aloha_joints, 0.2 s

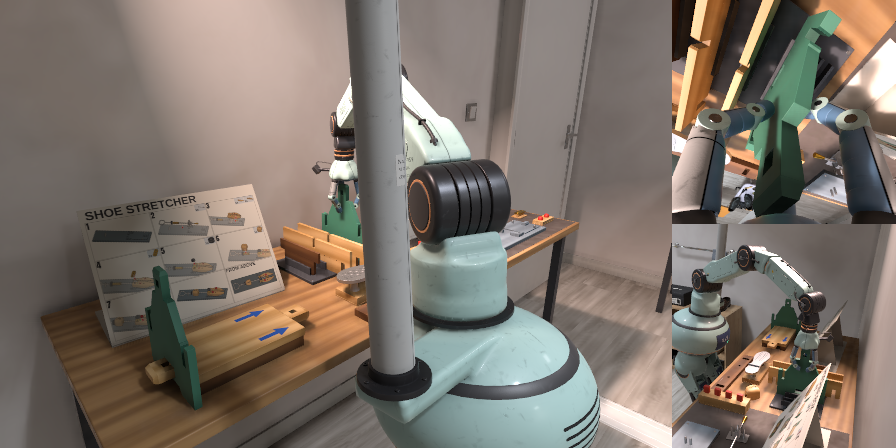R joints 29 53 54 3 67 60, 576 -316 161, 0 0 -100, 1 -100 0, 24, tips 0 -19 146, 17 10 146, -18 10 147. Torso joints 299. Base. Camera -367 546 510, 72 -63 -30, -66 -75 -1
[0.499, 0.925, 0.946, 0.060, 1.175, 1.042, 0.17, 0.000, -0.019, 0.146, 0.017, 0.010, 0.146, -0.018, 0.010, 0.147, 0.299, 0.000, 0.000, 0.000]

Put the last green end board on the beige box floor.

[0.499, 0.926, 0.946, 0.060, 1.175, 1.042, 0.11, 0.000, -0.014, 0.146, 0.013, 0.007, 0.146, -0.014, 0.007, 0.147, 0.299, 0.000, 0.000, 0.000]
